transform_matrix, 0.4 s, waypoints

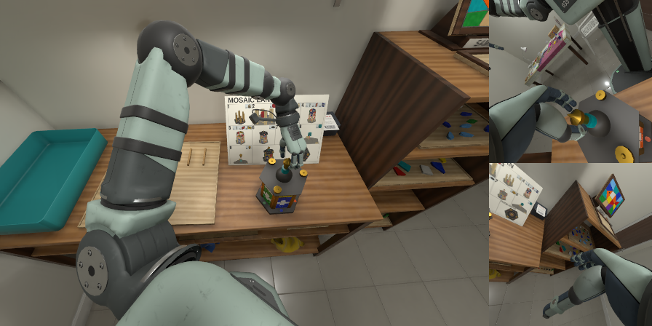R 404 -252 422, 1 0 -100, 100 0 1, 81, tips 13 -10 103, 18 89 104, 3 90 105, -11 90 102. L 479 119 238, 0 -1 -100, 49 87 -1, 36, tips 12 -15 104, 20 -63 106, 5 -63 106, -8 -34 55. Base. Head 33 53. Camera 117 40 684, 51 33 -80, 55 -84 0
right matrix: 0.000 1.000 0.007 0.404 1.000 0.000 0.000 -0.252 0.000 0.007 -1.000 0.422; gripper: 0.081; thumb: 0.013 -0.010 0.103; index: 0.018 0.089 0.104; middle: 0.003 0.090 0.105; ring: -0.011 0.090 0.102
left matrix: -0.872 0.490 -0.001 0.479 0.490 0.872 -0.005 0.119 -0.002 -0.005 -1.000 0.238; gripper: 0.036; thumb: 0.012 -0.015 0.104; index: 0.020 -0.063 0.106; middle: 0.005 -0.063 0.106; ring: -0.008 -0.034 0.055
base: 0.000 0.000 0.000
head: 0.578 0.920

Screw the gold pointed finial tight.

right matrix: 0.000 1.000 0.000 0.404 1.000 0.000 -0.001 -0.253 -0.001 0.000 -1.000 0.422
left matrix: -0.940 -0.341 0.009 0.481 -0.341 0.940 -0.003 0.118 -0.008 -0.005 -1.000 0.238; thumb: 0.012 -0.014 0.104; middle: 0.005 -0.064 0.106; ring: -0.008 -0.034 0.056
base: -0.001 0.000 0.000
